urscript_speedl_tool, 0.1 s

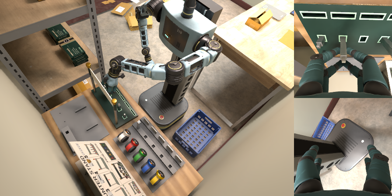R 169 1318 1068, 34 79 -51, -89 45 11, 112, tips 19 -66 131, 19 66 131, -19 66 131, -19 -66 131. L -159 952 620, -33 91 -24, 60 0 -80, 8, tips 19 13 130, 19 -11 130, -19 -4 128, -19 6 128. Base. Camera 1880, 8 85 52, 100 -9 0

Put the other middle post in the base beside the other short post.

speedl(in_tool([0.000, 0.000, 0.000, 0.00, 0.00, 0.00]), a=5) # right
rq_move(0) # right
set_thumb([0.000, 0.000, 0.000]) # right
set_index([0.000, 0.000, 0.000]) # right
set_middle([0.000, 0.000, 0.000]) # right
set_ring([0.000, 0.000, 0.000]) # right
speedl(in_tool([0.023, -0.003, 0.031, 0.00, 0.00, 0.00]), a=5) # left
rq_move(255) # left
set_thumb([0.000, 0.000, 0.000]) # left
set_index([0.000, 0.000, 0.000]) # left
set_middle([0.000, 0.000, 0.000]) # left
set_ring([0.000, 0.000, 0.000]) # left
set_base([0.000, 0.000, 0.00])
